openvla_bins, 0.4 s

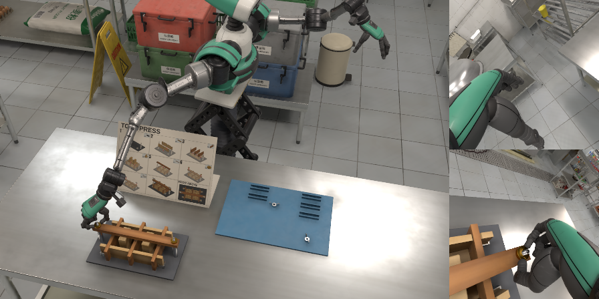R -474 284 1772, 0 72 70, -85 36 -38, 11, tips 17 28 107, 17 65 108, 6 44 68, -10 42 60, -21 40 54. L 595 -397 1950, -1 72 69, -93 -25 25, 96, tips 15 12 123, 21 -106 124, 4 -106 125, -13 -107 122, -28 -104 102. Base. Camera 2330, 1 -72 -69

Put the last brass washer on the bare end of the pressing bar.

128 112 113 128 128 128 54 128 124 128 127 134 128 128 128 130 128 127 130 128 128 129 128 128 128 128 128 128 255 128 128 128 128 128 128 128 128 128 128 128 128 128 128 128 128 128 128
